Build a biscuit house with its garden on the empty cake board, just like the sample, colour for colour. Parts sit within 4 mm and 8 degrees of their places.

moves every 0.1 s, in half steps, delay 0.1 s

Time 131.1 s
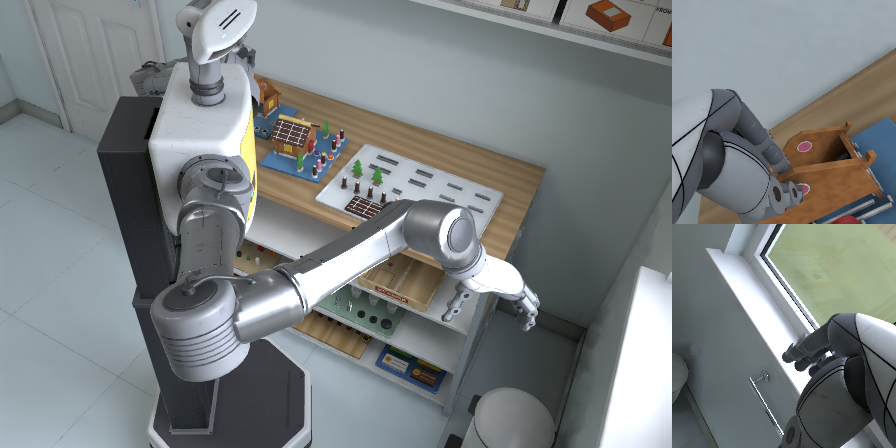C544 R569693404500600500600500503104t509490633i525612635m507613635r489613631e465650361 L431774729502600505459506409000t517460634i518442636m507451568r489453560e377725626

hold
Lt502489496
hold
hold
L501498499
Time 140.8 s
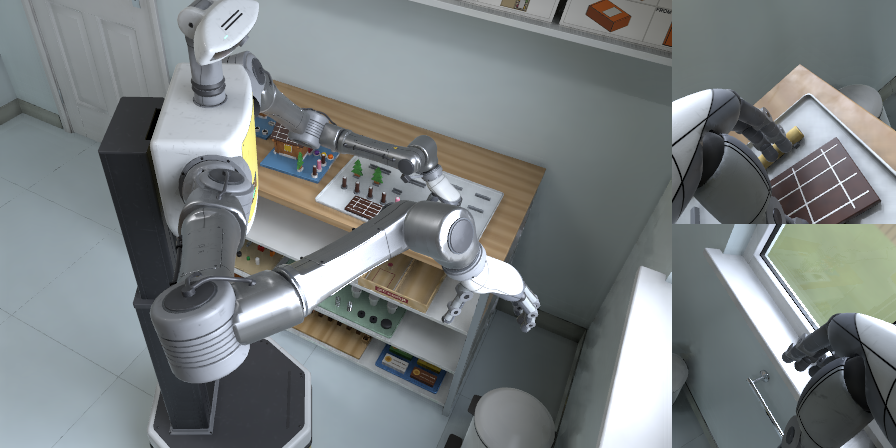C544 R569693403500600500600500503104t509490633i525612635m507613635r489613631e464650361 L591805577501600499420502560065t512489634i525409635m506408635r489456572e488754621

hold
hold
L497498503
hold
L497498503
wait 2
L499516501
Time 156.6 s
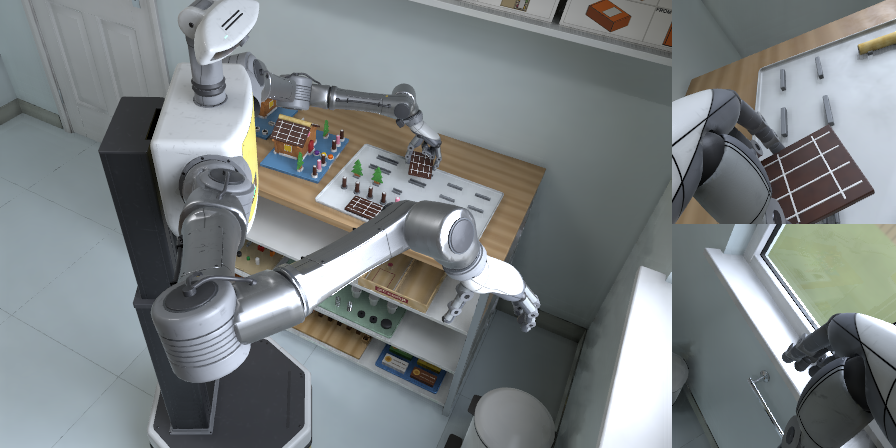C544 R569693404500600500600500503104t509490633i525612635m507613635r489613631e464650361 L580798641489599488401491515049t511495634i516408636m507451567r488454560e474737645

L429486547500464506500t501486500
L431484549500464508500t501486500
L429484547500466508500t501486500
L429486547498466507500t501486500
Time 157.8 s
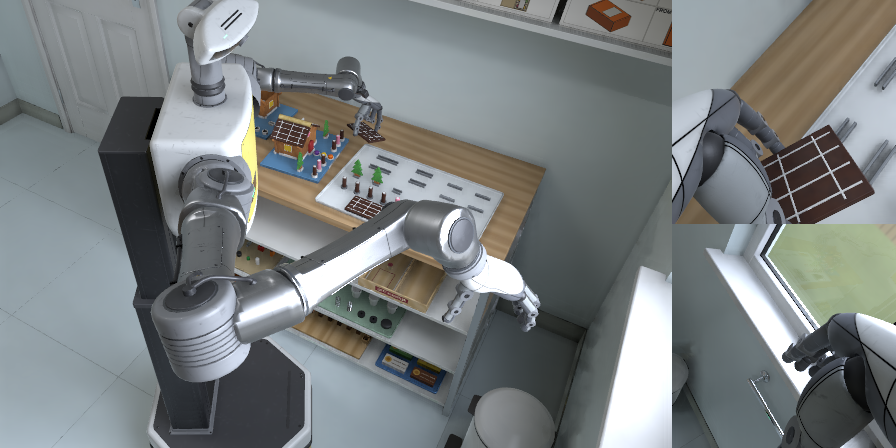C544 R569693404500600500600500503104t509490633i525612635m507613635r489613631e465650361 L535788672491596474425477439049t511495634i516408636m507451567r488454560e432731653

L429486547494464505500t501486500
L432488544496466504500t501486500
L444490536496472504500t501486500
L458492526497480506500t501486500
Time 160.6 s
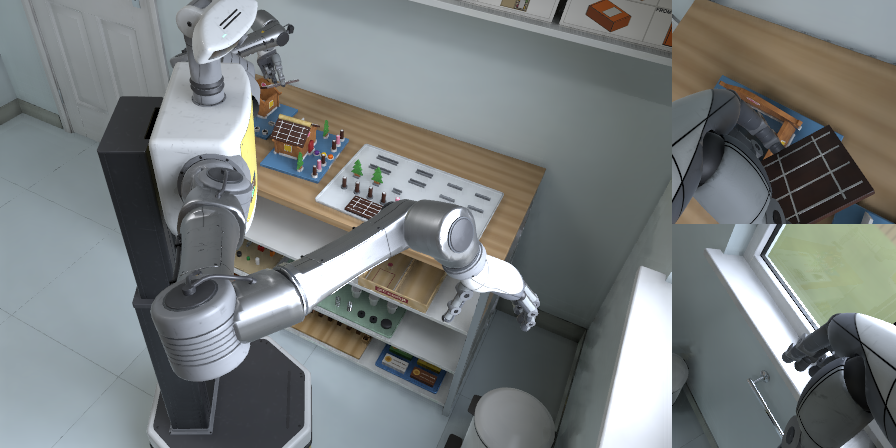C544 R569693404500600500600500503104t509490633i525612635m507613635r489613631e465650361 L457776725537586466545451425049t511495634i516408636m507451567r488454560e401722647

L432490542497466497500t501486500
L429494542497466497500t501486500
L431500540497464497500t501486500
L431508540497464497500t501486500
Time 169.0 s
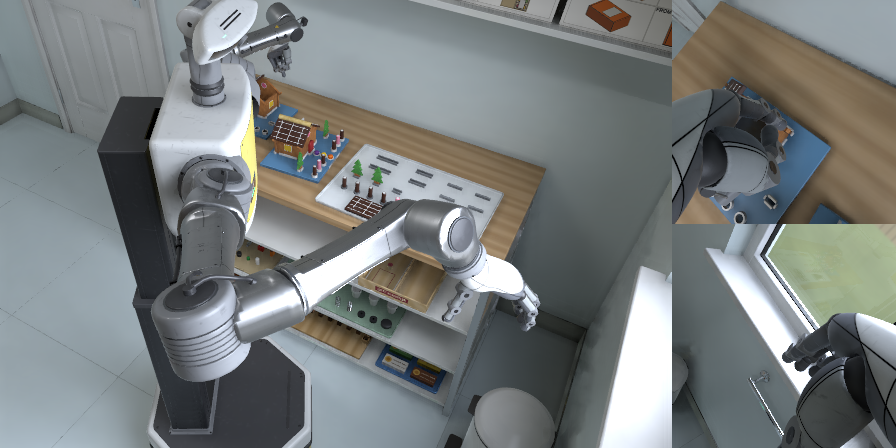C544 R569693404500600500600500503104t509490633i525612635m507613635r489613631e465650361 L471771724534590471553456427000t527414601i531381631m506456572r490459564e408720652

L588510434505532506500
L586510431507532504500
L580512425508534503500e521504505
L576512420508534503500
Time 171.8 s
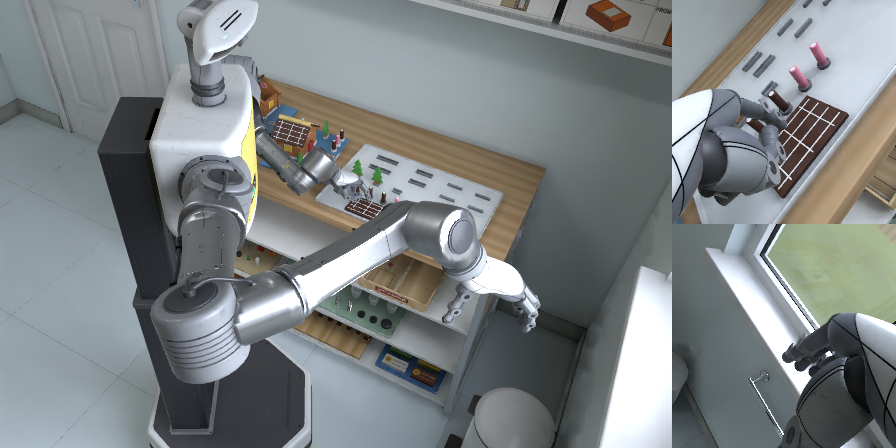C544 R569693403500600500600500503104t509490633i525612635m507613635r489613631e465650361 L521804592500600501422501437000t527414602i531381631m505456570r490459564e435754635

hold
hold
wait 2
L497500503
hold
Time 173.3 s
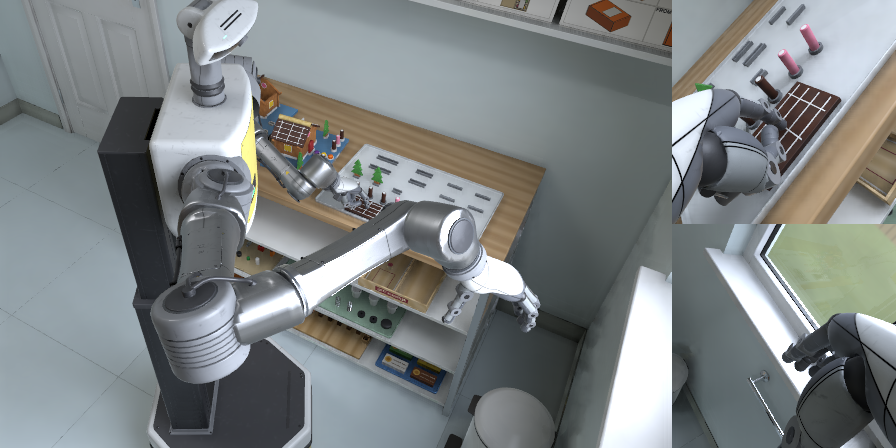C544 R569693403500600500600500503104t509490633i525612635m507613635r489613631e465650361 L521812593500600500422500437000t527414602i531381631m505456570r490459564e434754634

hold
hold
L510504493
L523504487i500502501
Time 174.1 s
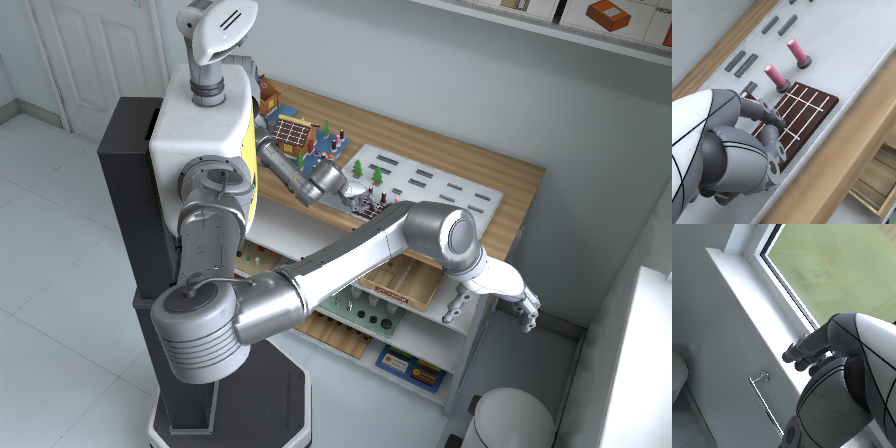C544 R569693403500600500600500503104t509490633i525612635m507613635r489613631e465650361 L528812589500600501422501437000t527414602i530380631m505456570r490459564e440758631

L530502483e539512486
L530502483e537512484
L530504483i501503501e536512483
L530504483i502503501e535510481
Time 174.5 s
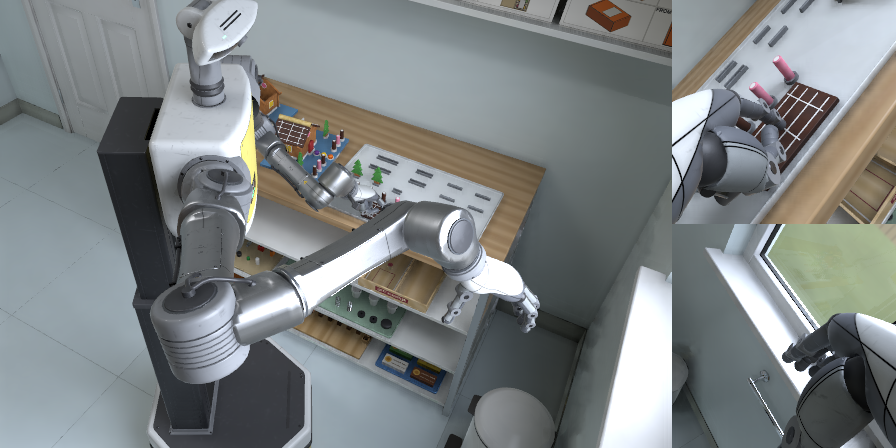C544 R569693403500600500600500503104t509490633i525612635m507613635r489613631e465650361 L535812585501600501422501437000t527414602i530381631m505456570r490459564e447761627

L529504481e535510481
L529504481e535510481
L530504483i501504501e535510481
L530502483e535508481
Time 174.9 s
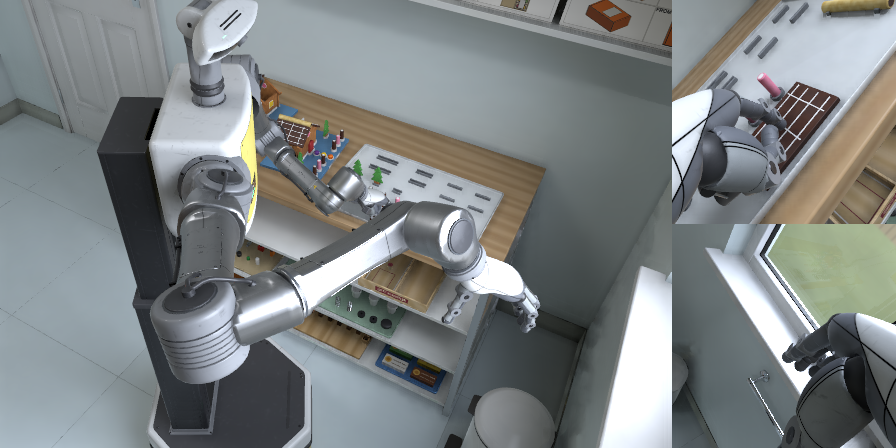C544 R569693403500600500600500503104t509490633i525612635m507613635r489613631e465650361 L542812581501600501422501437000t527414602i531381631m505456570r490459564e454763624

L530504483e535506481
L530504480e536506480
L530504483
L532504484
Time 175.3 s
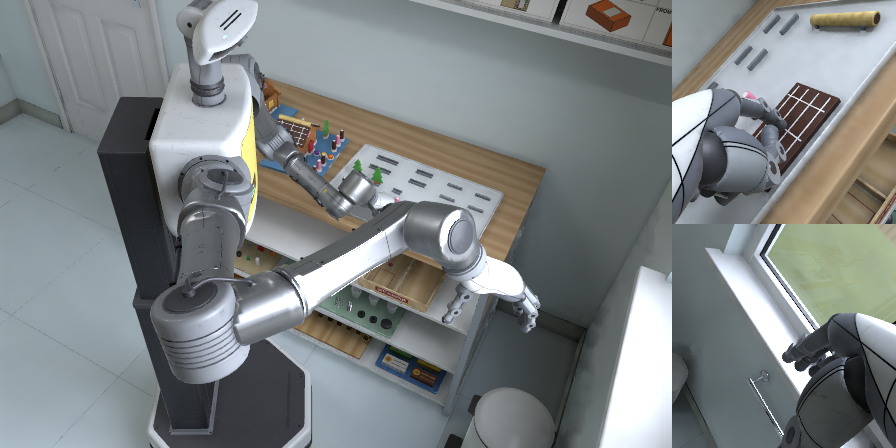C544 R569693403500600500600500503104t509490633i525612635m507613635r489613631e465650361 L549812577501600501422501437000t527414602i531382631m505456570r490459564e461765620

L531504493i501503502
L530502502
L518500505i501502501
L504494502
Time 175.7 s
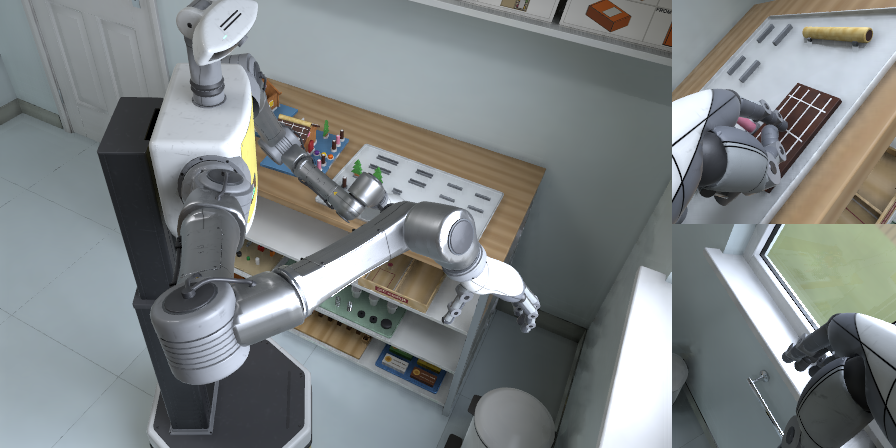C544 R569693403500600500600500503104t509490633i525612635m507613635r489613631e465650361 L556812576501600501422501437000t527414602i531383632m505456570r490459564e467765617

L499484501
L499474501i501500500
L499468501i499498499e511492506
L496468501e512492507
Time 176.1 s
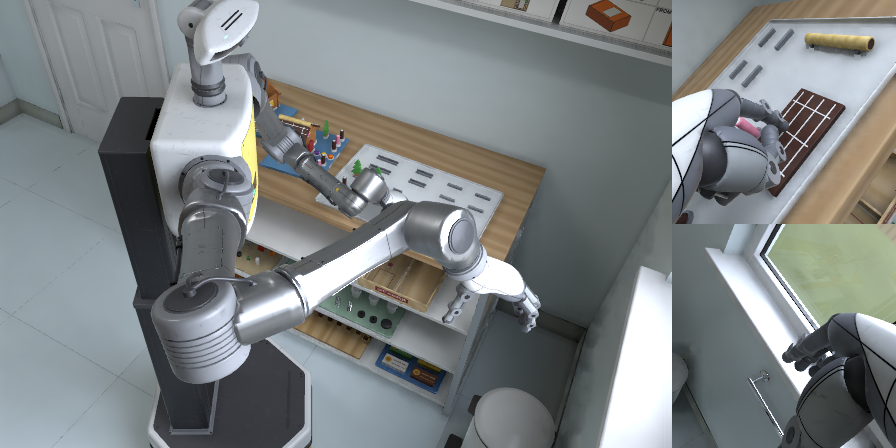C544 R569693403500600500600500503104t509490633i525612635m507613635r489613631e465650361 L556808576500600500422500437000t527414602i532384632m505456570r490459564e468765617

L497480503i499498499
hold
hold
hold
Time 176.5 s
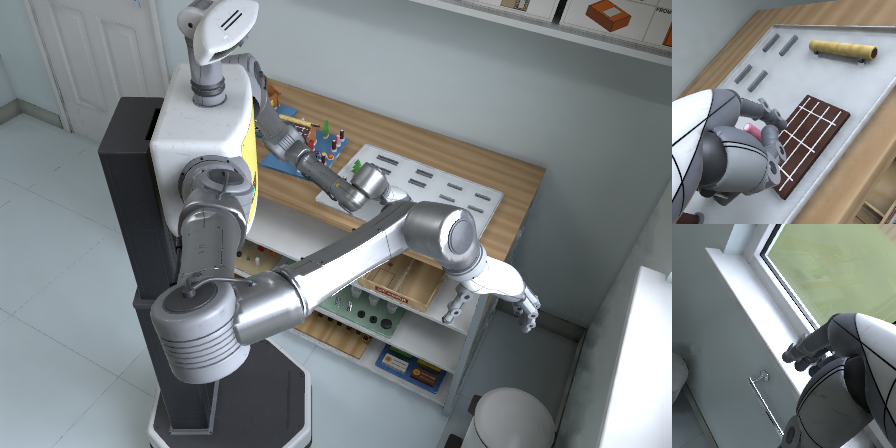C544 R569693403500600500600500503104t509490633i525612635m507613635r489613631e465650361 L556804576500600500422500437000t527414602i531382631m505456570r490459564e469764618

L497490500
L497480500
L499480501
L499486501
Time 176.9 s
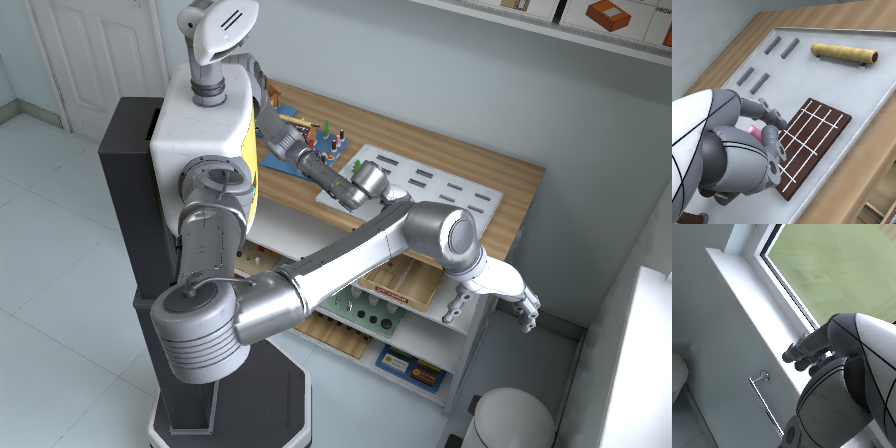C544 R569693403500600500600500503104t509490633i525612635m507613635r489613631e465650361 L556802576500600500422500437000t527414602i531382631m505456570r490459564e470764618

hold
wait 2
Lt499502503m500501500
Lt496515516i498501502m500502512
Lt489549533i496504503m500490542r500499502
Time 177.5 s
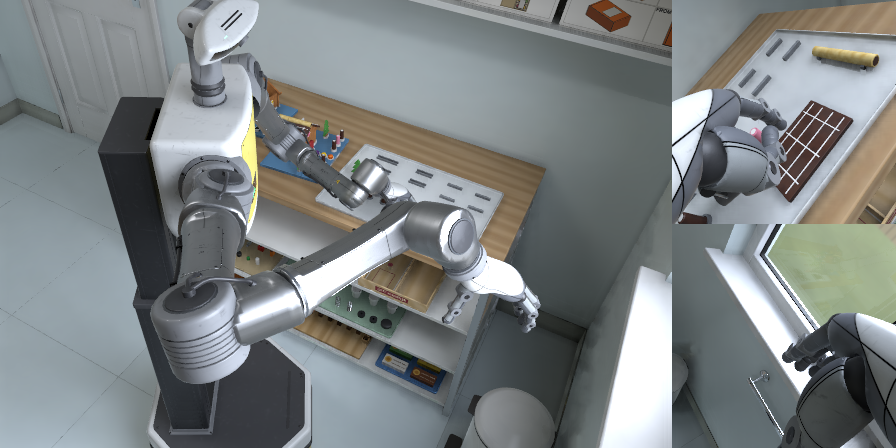C544 R569693403500600500600500503104t509490633i525612635m507613635r489613631e465650361 L556801576499600500422500437000t527416604i531381631m505457571r490459564e470764618

Lt485577529i495506503m501455560r500499505
Lt487569515m501432548r500499505
Lt492549499m501444520r500498505
Lm501472503
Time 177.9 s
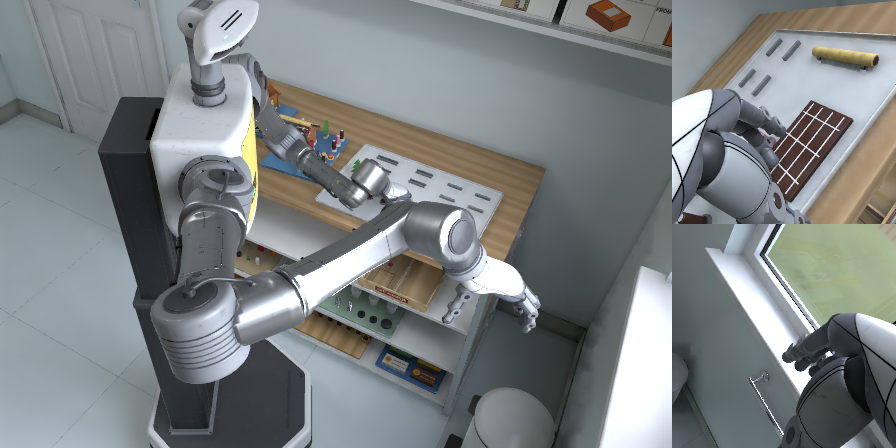C544 R569693403500600500600500503104t509490633i525612635m507613635r489613631e465650361 L556801576499600500422500437081t511493636i526387634m506404635r490458569e470764618

Lt498512498m501491500
Lt499504499
L500496503500498500500t501496500i500505501m500502499
L510482507500492500500t501492501i500509501m500506500
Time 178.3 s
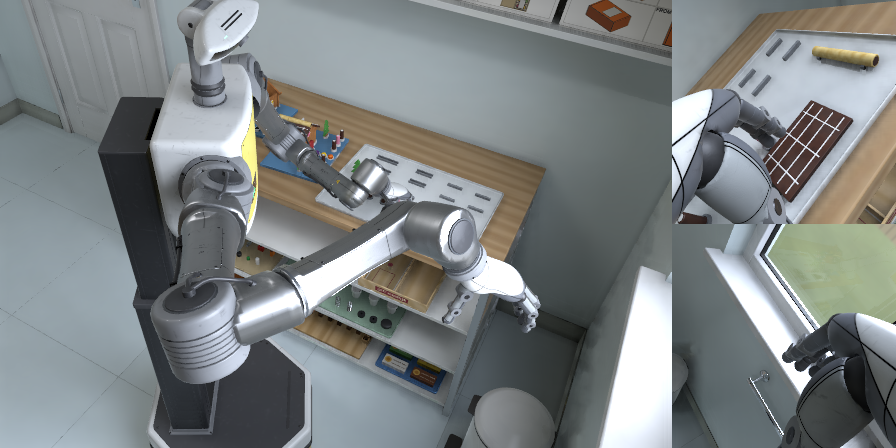C544 R569693403500600500600500503104t509490633i525612635m507613635r489613631e465650361 L556801576499600500422500437104t509510633i526387634m507388636r490457571e470764618

L519470512501484499500t502489501i500511501m500509500
L532472517501478499500i500510500m500510500
L540480520501472499500i500510500m500510500
L542490521501470499500i500504500m500510500e546498470
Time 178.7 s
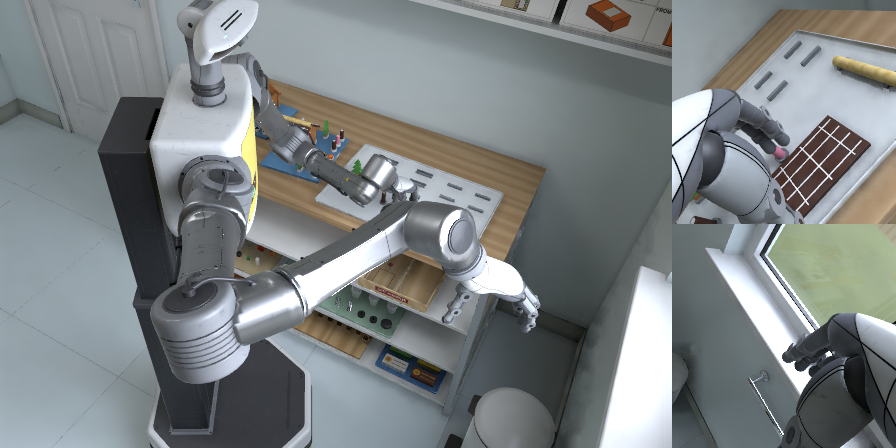C544 R569693403500600500600500503104t509490633i525612635m507613635r489613631e465650361 L561796579500600500431500427081t511497636i526401635m507399635r490457571e475764615

L540498520501470499500t500499498i500505500m500505500e543498470
L535508517501474499500t501495499i500504500m500504500e535498473
L526514514501480499500t501497500
L515516510501488499500t501495500
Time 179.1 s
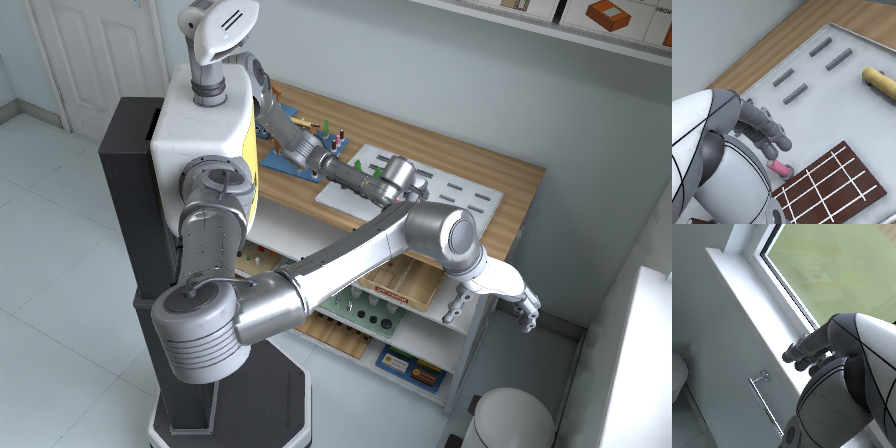C544 R569693403500600500600500503104t509490633i525612635m507613635r489613631e464650361 L570797582500600501448501415070t511494634i526408635m507407635r490457571e483764609

L505514506i500502500m500502500
L501508504499498499500t500492500i500504500m500504500r500500498
Lt500499500i500499500m499500500r500500501
Li500498500m500499500r500500501
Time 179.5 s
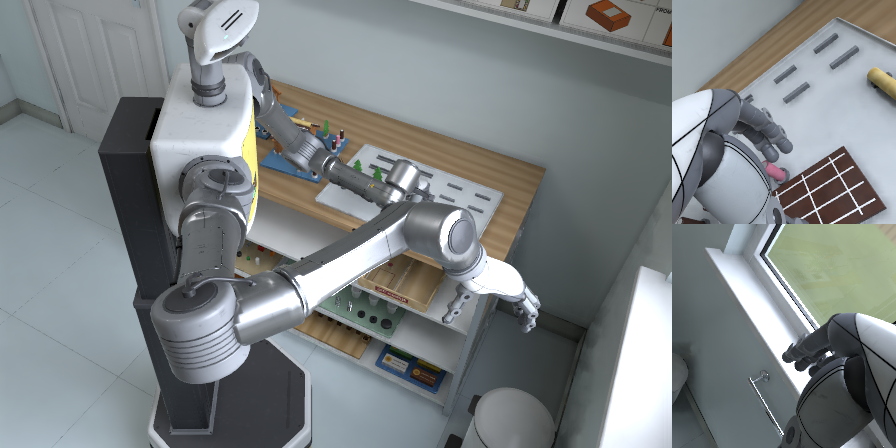C544 R569693403500600500600500503104t509490633i525612635m507613635r489613631e464650361 L572799583500600501452501412061t512488634i526411636m507410635r490457570e485764607

Lt500502500m500498500
L499502501
L496518501501502499500
L494538500
L496544501
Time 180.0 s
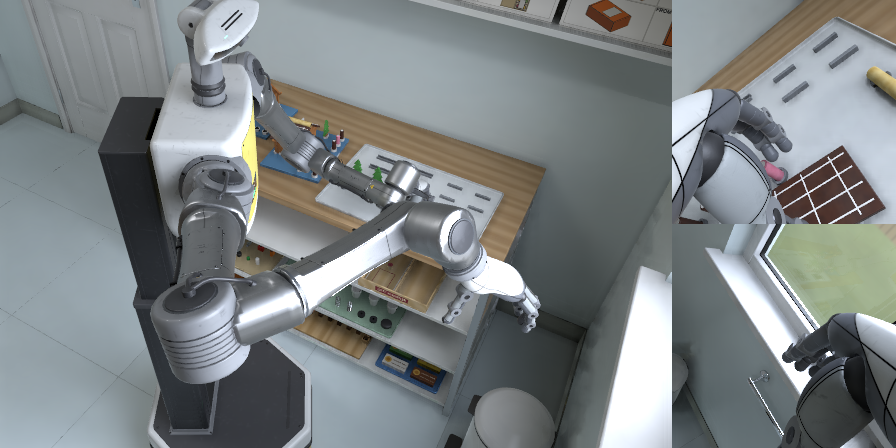C544 R569693403500600500600500503104t509490633i525612635m507613635r489613631e464650361 L572801583501600501451502413065t512490634i526408636m507408635r490457571e484764607

L499540501
L499530501
L499520501
L499510501
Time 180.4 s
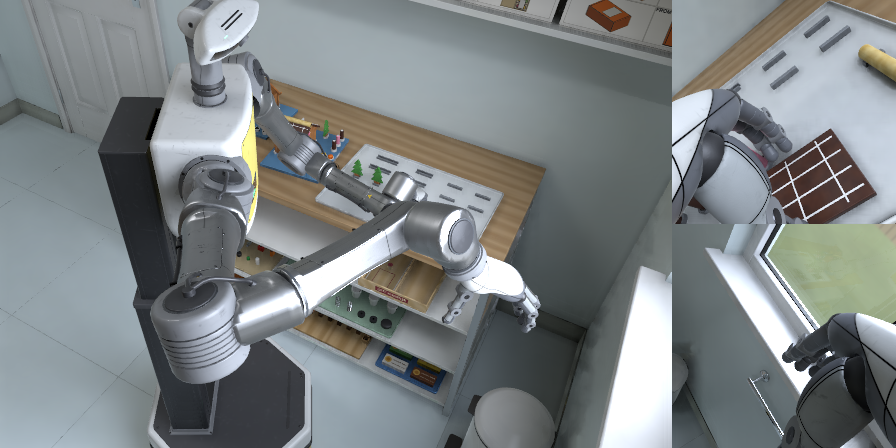C544 R569693403500600500600500503104t509490633i525612635m507613635r489613631e464650361 L571810583501600502451502413065t512490634i526408636m507408635r490457571e482766605

hold
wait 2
Lt501496500i500503500m500504500
L497500503t501495500i500505500m500505500
Lt501495500m500501500
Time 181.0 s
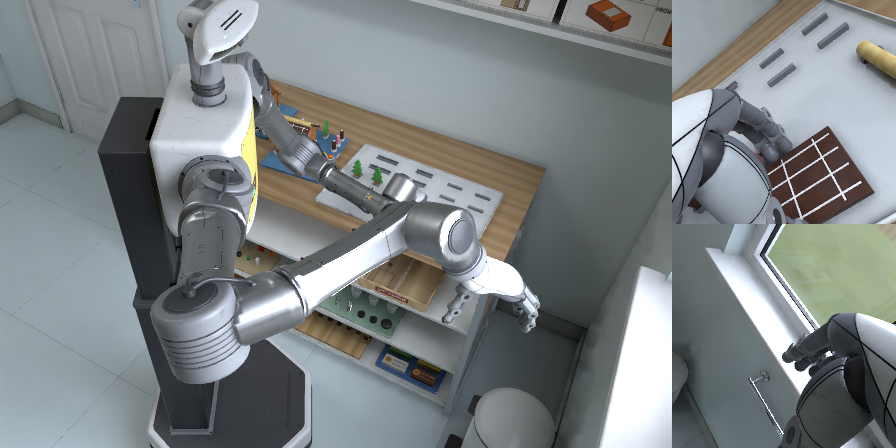C544 R569693403500600500600500503104t509490633i525612635m507613635r489613631e465650361 L572811583501600501451501413065t512490634i526409636m507409635r490457571e482766605

Lt501495500i500499500m500499500
Lt501495500
Lt501495500
Lt501495500
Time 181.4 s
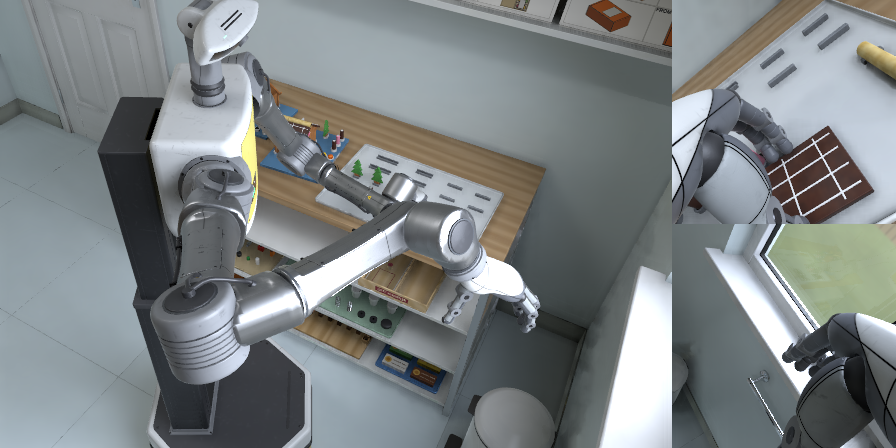C544 R569693403500600500600500503104t509490633i525612635m507613635r489613631e465650361 L571810583501600501451502413061t512487634i526410636m507409635r490457571e482766605

hold
Lt501495500
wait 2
Lt501496500
Lt500500501
Lt500492500i500504500m500504500r500500499
Lt501485498i499508500m500508499r500500497
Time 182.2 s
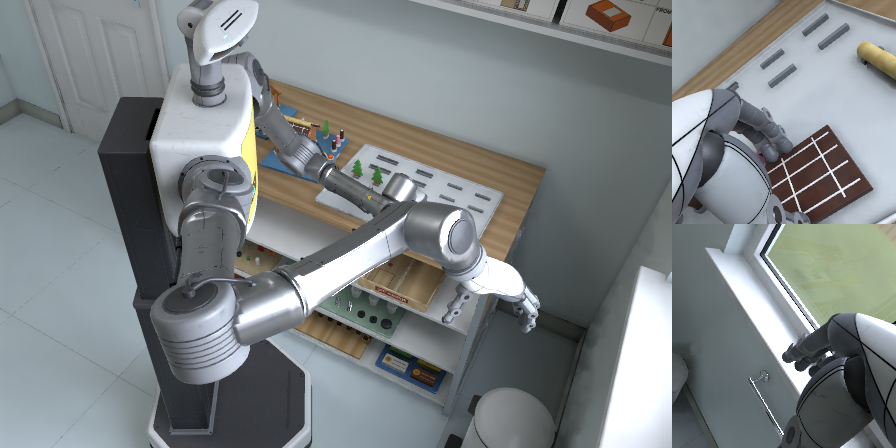C544 R569693403500600500600500503104t509490633i525612635m507613635r489613631e465650361 L572810583501600501451502413059t513484634i526409636m507409635r490457571e482766605

Lt501480496i499510499m500510498
L497502503t501480496r500500497
Lt501480496r500500497
Lt501480496r500500497
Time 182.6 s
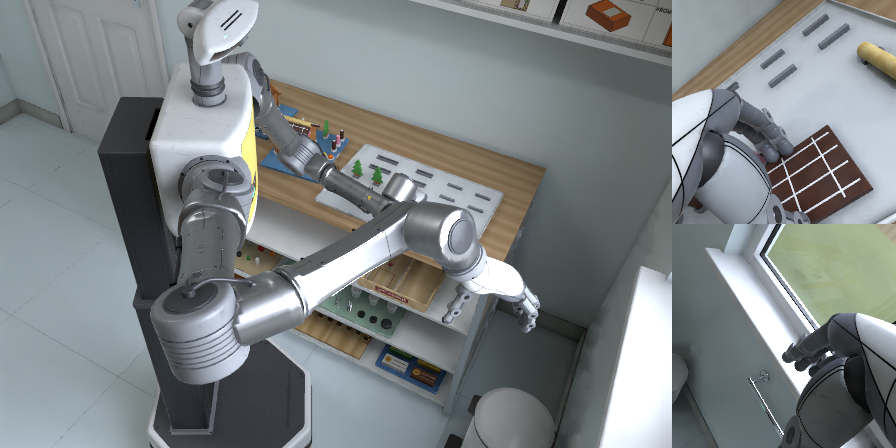C544 R569693403500600500600500503104t509490633i525612635m507613635r489613631e465650361 L572810583501600502451502413057t513484634i526412635m507410635r490457568e482766605

Lt501480497r500500497
L497498503t501480497r500499497
L497494503t501480497r500499497
L499486501t501480497r500499497
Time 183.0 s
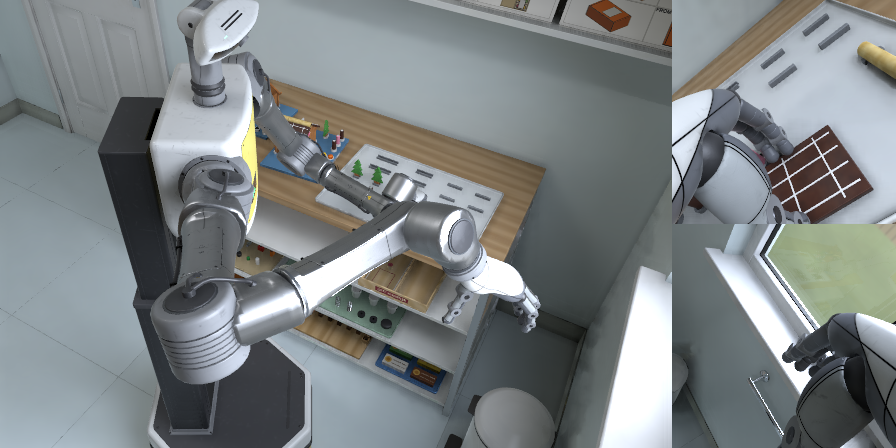C544 R569693403500600500600500503104t509490633i525612635m507613635r489613631e465650361 L571810583501600502451502413057t513484634i526412635m507410635r490456564e482766605

L499476501t501480497e511494506
L499456501t501480497r499499498e514490509
L500442503t501480497e517488509
L508450512500506500500t501480497r500498499
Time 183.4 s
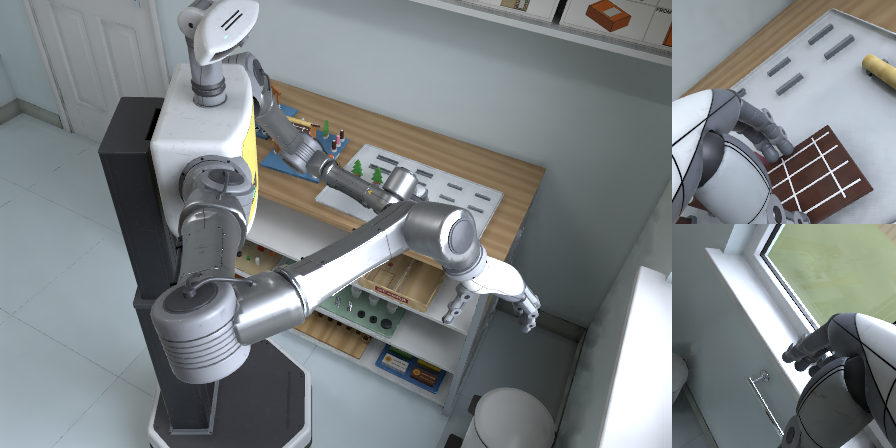C544 R569693403500600500600500503104t509490633i525612635m507613635r489613631e464650361 L571803583501600502451502413057t513484634i526412635m507410635r489455561e483765606

L516470523500514500500t501480497
L531486539500524500500t501480497r500499500
L544494552500534500500t501480497
L549498561500538500500t501480497
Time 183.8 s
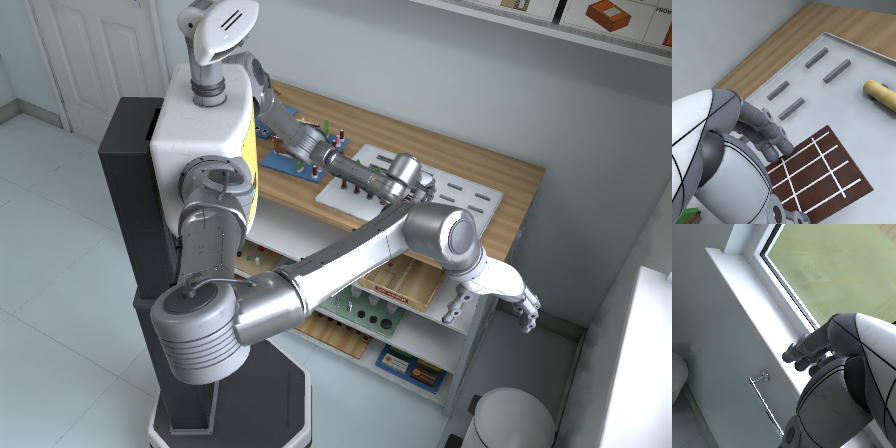C544 R569693403500600500600500503104t509490633i525612635m507613635r489613631e464650361 L577798589501600502439502420057t513484634i526412635m507410635r489453560e485761612

L550498562500538500500t501480497
L552496561499538499500t501480496
L550496560499538499500t501480496e510454551
L549498561499538499500t501480497
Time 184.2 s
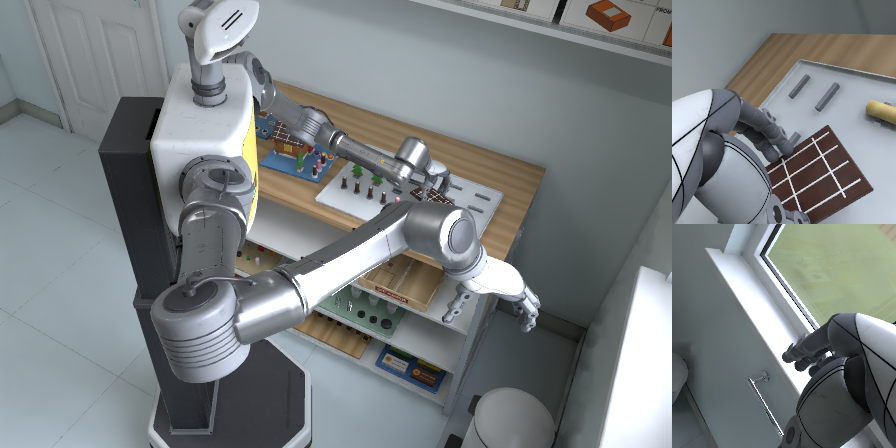C544 R569693403500600500600500503104t509490633i525612635m507613635r489613631e464650361 L588798602500600502419501441057t513484634i526412635m507410635r489453560e487753624

L549498561499540499500t501480497
L550498560497540497500t501480497
L550496560497538497500t501480497
L545496557500532497500t501480497
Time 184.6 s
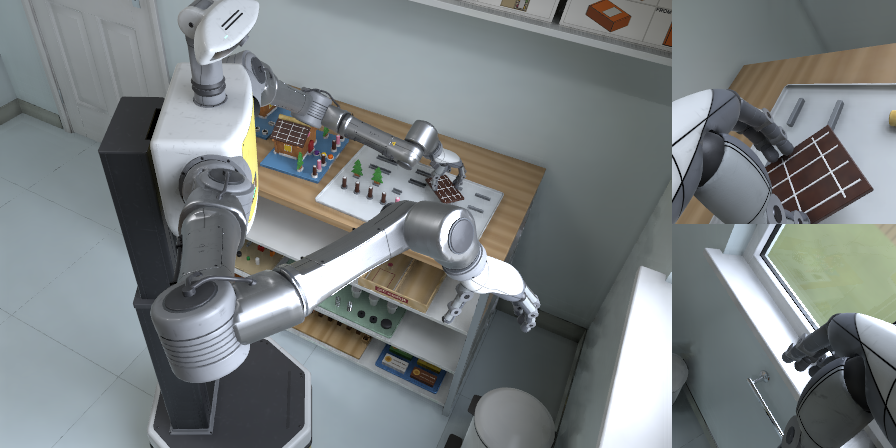C544 R569693403500600500600500503104t509490633i525612635m507613635r489613631e464650361 L600798614500600501406500467057t513484634i526412635m507410635r489453560e490743632

L537500548500528497500t501480496
L525518529499520499500t501480496
L511536515t501480496
L501540504500502497500t501480497
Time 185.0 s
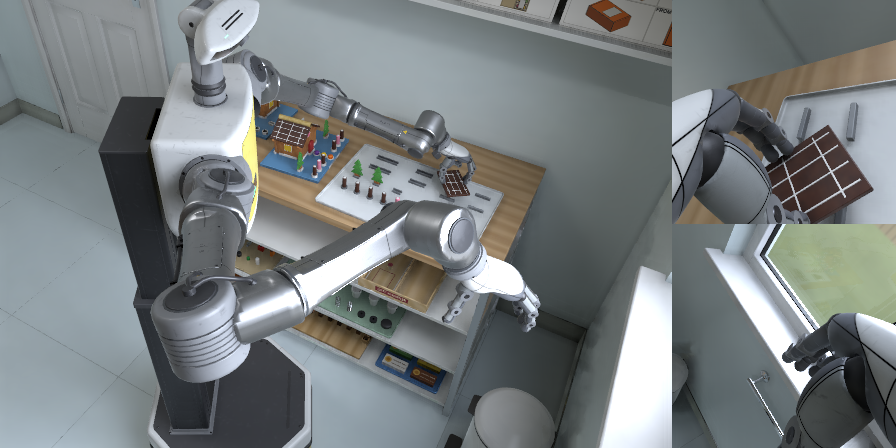C544 R569693404500600500600500503104t509490633i525612635m507613635r489613631e464650361 L607801623501600500401501485057t513484634i526412635m507409635r489453560e495736635

L497530503t501480497
L497516500t501480497
Lt501480497
Lt501480496
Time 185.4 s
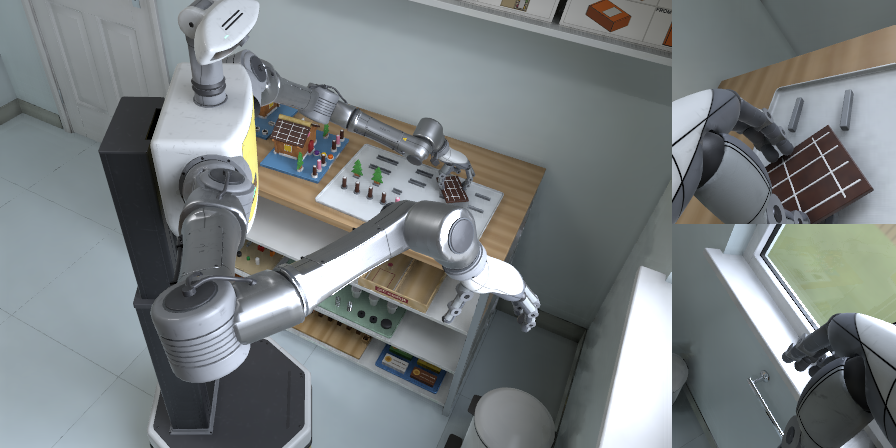C544 R569693404500600500600500503104t509490633i525612635m507613635r489613631e464650361 L607807623501600501401502485056t513484634i526412635m507409635r489453560e495739632

Lt501480496
Lt501480496
Lt501480497
Lt501480497
L497496500t501480497
Lt501480497
Lt501480496
Lt501480496
Lt501480496
L497500500t501480497
L496502498499500501500t501480497
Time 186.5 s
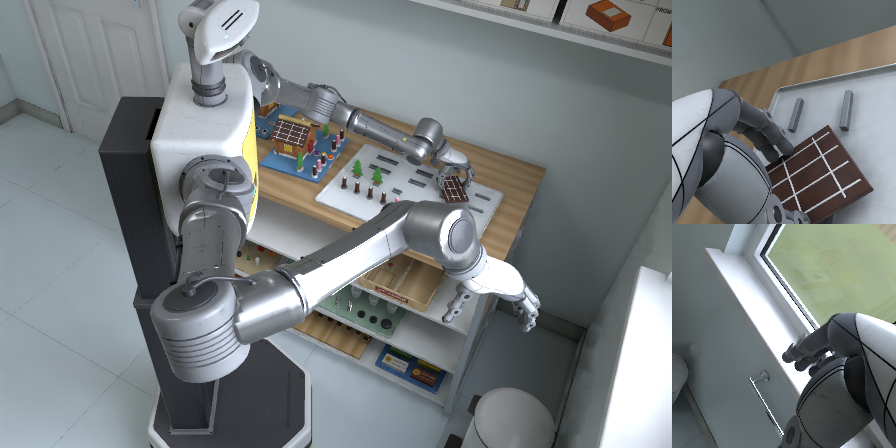C544 R569693404500600500600500503104t509490633i525612635m507613635r489613631e464650361 L607806623502600501401502485057t513484634i526412635m507409635r489453560e495739632

L494504500t501480497
L497504500497502500500t501480496
L497502500t501480496
L497498500500500500500t501480496
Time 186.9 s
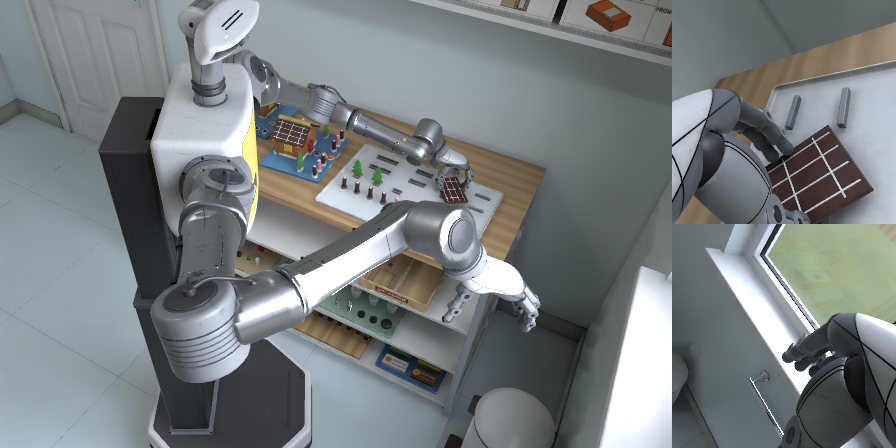C544 R569693403500600500600500503104t509490633i525612635m507613635r489613631e464650361 L606808623501600499401501485056t513484634i526412635m507409635r489453560e495739632

Lt501480497
Lt501480497
Lt501480497
Lt501483497i499506499m499509498r500501501
Lt500492499i500502500m500504499r500502505
Lt499503500i500497500m500499500r500501506
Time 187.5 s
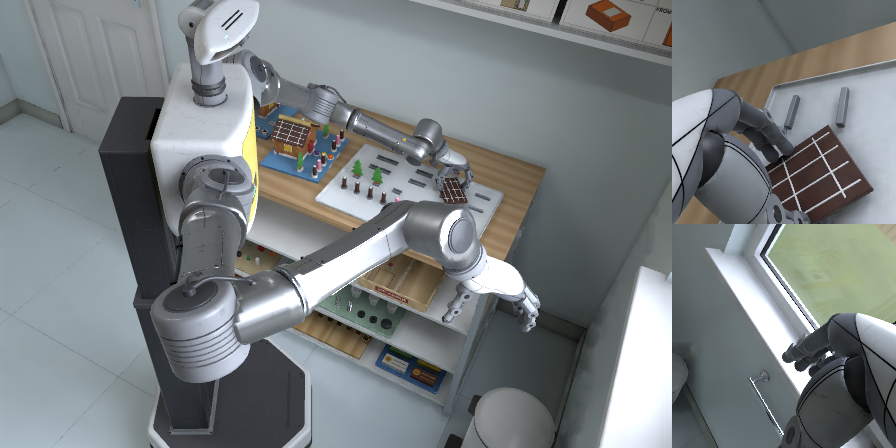C544 R569693403500600500600500503104t509490633i525612635m507613635r489613631e464650361 L606808623501600499401501485057t513484634i526412635m507409635r489453560e495739632

Lt499507500i500496500m500498500r500502508
L499498501t499509500i500495500r500502507
Li500497500
Lt500502500i500499500
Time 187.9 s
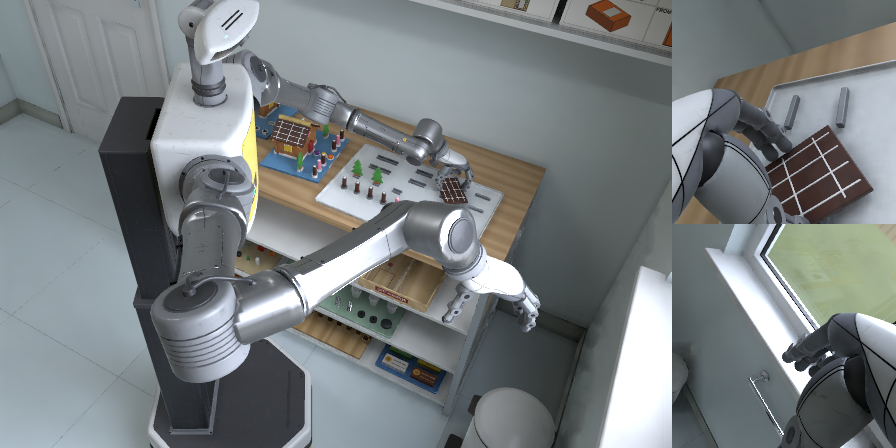C544 R569693403500600500600500503104t509490633i525612635m507613635r489613631e464650361 L606808623501600499401501485065t512489634i526408635m507408635r489456570e495739632

hold
L497490500t500499500
L497472500
L499458501
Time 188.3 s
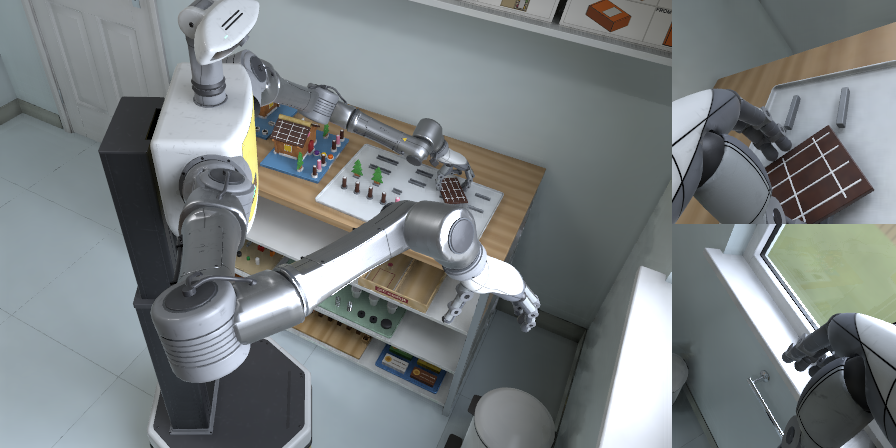C544 R569693404500600500600500503104t509490633i525612635m507613635r489613631e464650361 L606807623501600499401501485068t512491634i526407635m507407635r489457571e495739633

L497452500e504476519
L497460500
L499480501
hold
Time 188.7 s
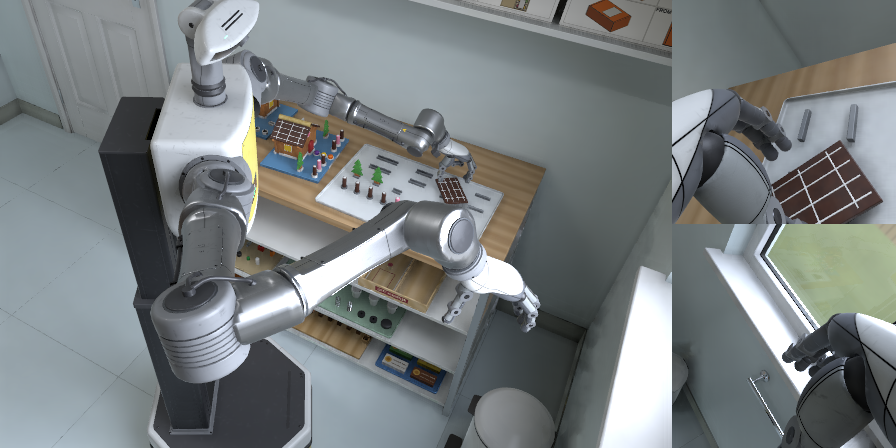C544 R569693403500600500600500503104t509490633i525612635m507613635r489613631e464650361 L606798623501600499401501485067t512491634i526407635m507407635r489457571e494735636

hold
L497498500
Le502510490
Le498530477
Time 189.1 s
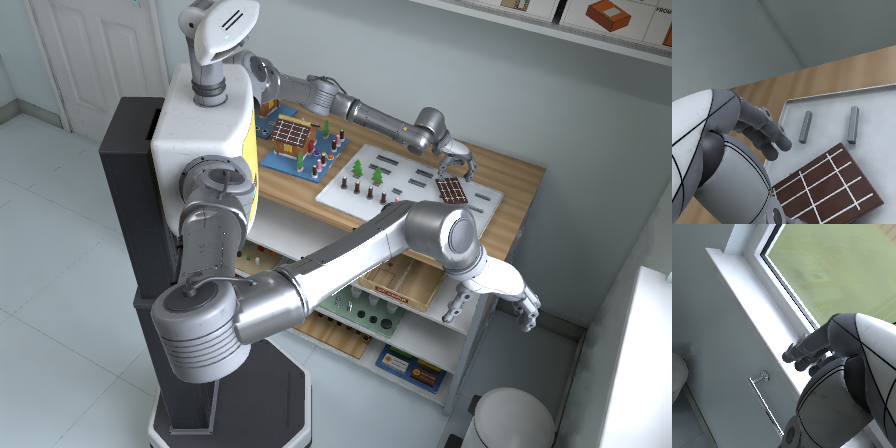C544 R569693404500600500600500503104t509490633i525612635m507613635r489613631e464650361 L607798623501600499401501485067t512491634i526407635m507407635r489457571e494735637

Le497544465
Le499546458
Le499544455
Le503532465
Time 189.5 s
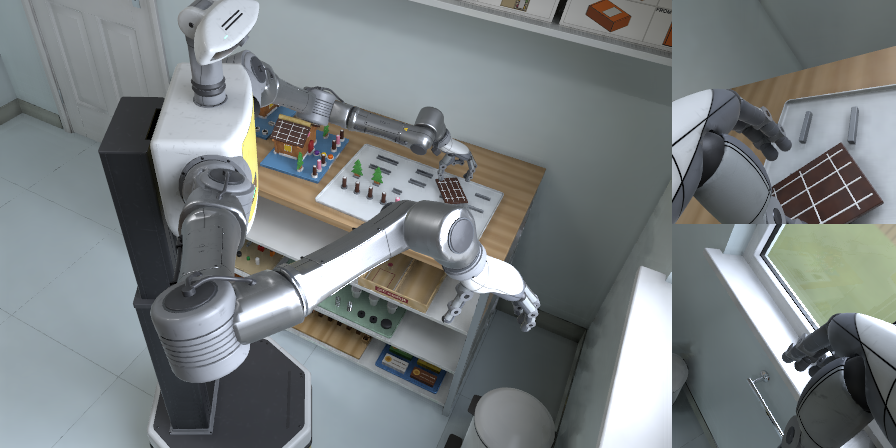C544 R569693403500600500600500503104t509490633i525612635m507613635r489613631e464650361 L606798623501600499401501485067t512491634i526407635m507407635r489457571e493742631

hold
hold
hold
Lt500501500i500499500m500502500
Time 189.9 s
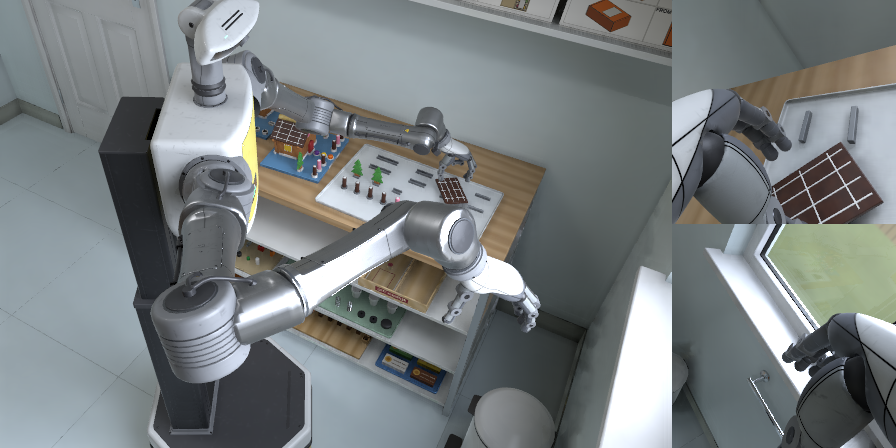C544 R569693404500600500600500503104t509490633i525612635m507613635r489613631e464650361 L606798623501600499401501485067t512491634i526407635m507407635r489457571e493747627

Lt499506501i497493501m499517493
Lt498513500i494489501m498536476
Lt498516499i494485499m499539460
Lt498512498i494489498m502525459
Li496493498
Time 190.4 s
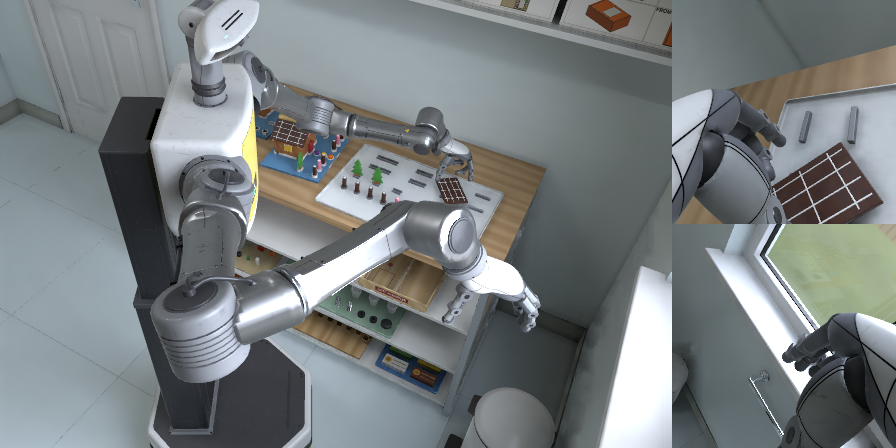C544 R569693403500600500600500503104t509490633i525612635m507613635r489613631e464650361 L606798623501600499401501485068t510504634i520395636m505444610r489457571e493747627

Lm501503490
Lt500501500m500500494
hold
hold
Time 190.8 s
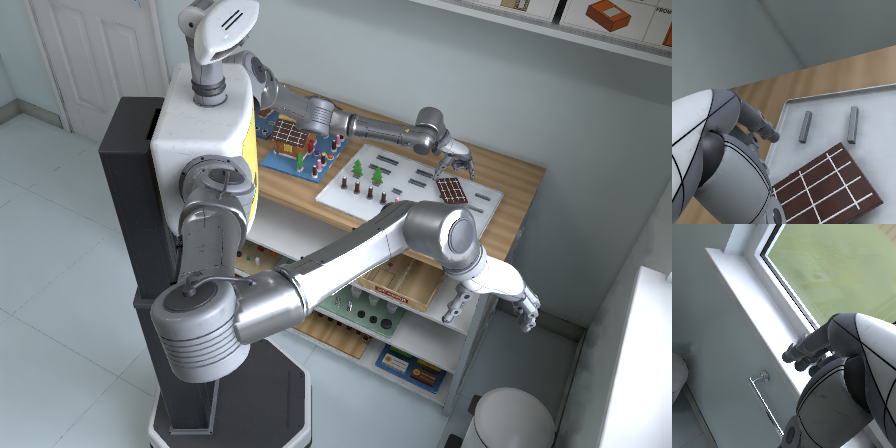C544 R569693403500600500600500503104t509490633i525612635m507613635r489613631e464650361 L606798623501600499401501485073t509510633i516388634m507454583r489457571e493747627

L500506500507500502500t501494501i500508501
L501514499514500503500t501493501
L500520497517500503500t501494501i500506501
L500524497516500502500t500499500i500503501
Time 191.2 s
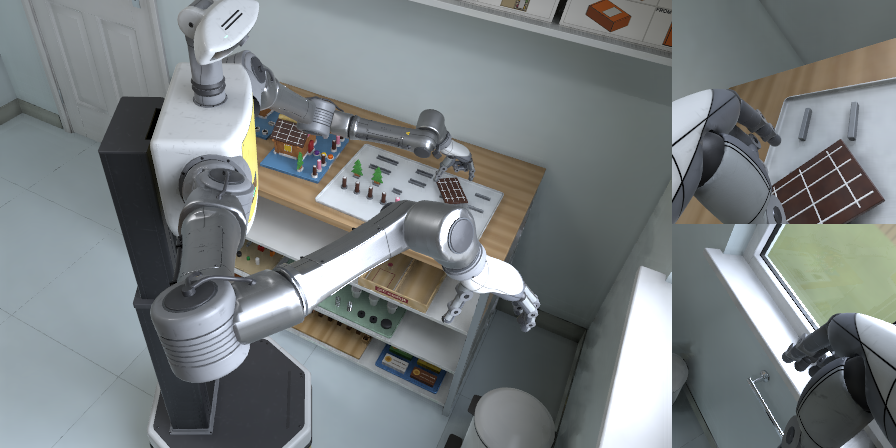C544 R569693404500600500600500503104t509490633i525612635m507613635r489613631e464650361 L607799623499600504401500485065t509505634i516395635m507453581r489457571e494747625

L501522499513500502500t500495501i500507501m500500498r500500499
L500516500508500500500t500501500i500500499m500500499r501500500
L499508501t500501500i500499500
Lt500496500i500502500r500500499
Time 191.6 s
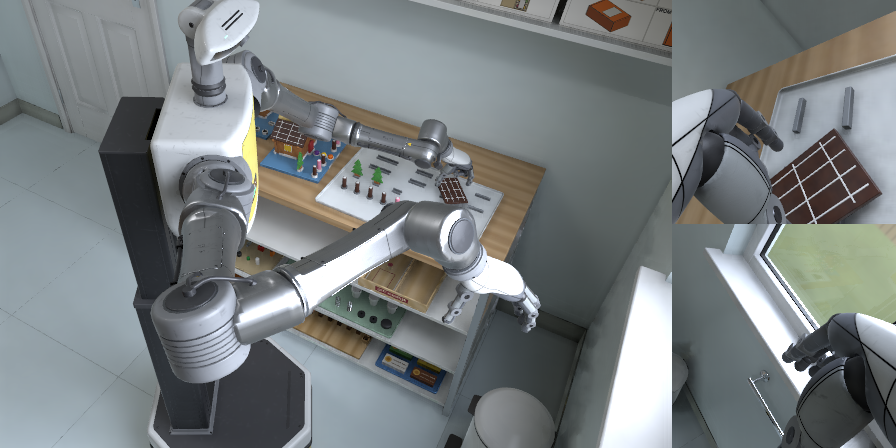C544 R569693403500600500600500503104t509490633i525612635m507613635r489613631e464650361 L607804623498599514401500485059t510501635i516400636m507453579r489457571e495748622

Lt500499499i500499500m500500501r499500500
hold
L497500500r500500501
L497514500
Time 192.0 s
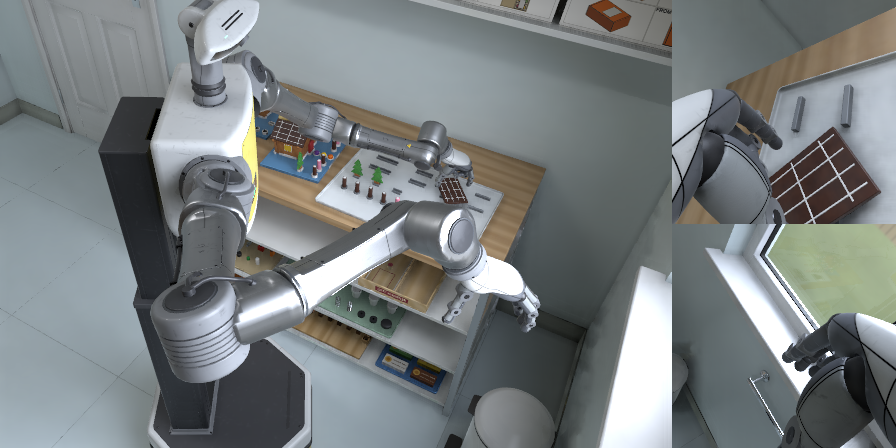C544 R569693403500600500600500503104t509490633i525612635m507613635r489613631e464650361 L607805623498599514401500485060t510501634i516397635m507453580r489457571e495749622

L499528501
L499528501
L497520500
L497510500
